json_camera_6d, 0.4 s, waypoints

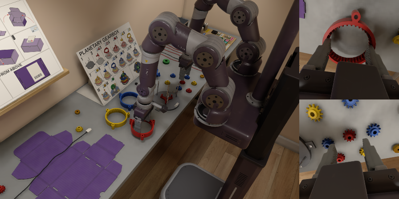R 200 -139 1493, -6 74 67, 58 -52 63, 56. L -32 113 1196, -8 74 67, 48 -56 67, 74. Base. Camera 948, 7 -74 -67
{"right": {"position": [0.200, -0.139, 1.493], "rotation": [-0.810, -0.430, 0.399, 0.583, -0.515, 0.628], "gripper": 0.056}, "left": {"position": [-0.032, 0.113, 1.196], "rotation": [-0.876, -0.373, 0.305, 0.475, -0.565, 0.675], "gripper": 0.074}, "base": [0.000, 0.000, 0.000]}

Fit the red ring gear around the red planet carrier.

{"right": {"position": [0.200, -0.139, 1.493], "rotation": [-0.815, -0.427, 0.392, 0.576, -0.519, 0.631], "gripper": 0.056}, "left": {"position": [0.009, 0.020, 1.199], "rotation": [-0.876, -0.375, 0.303, 0.475, -0.568, 0.672], "gripper": 0.077}, "base": [0.000, 0.000, 0.000]}
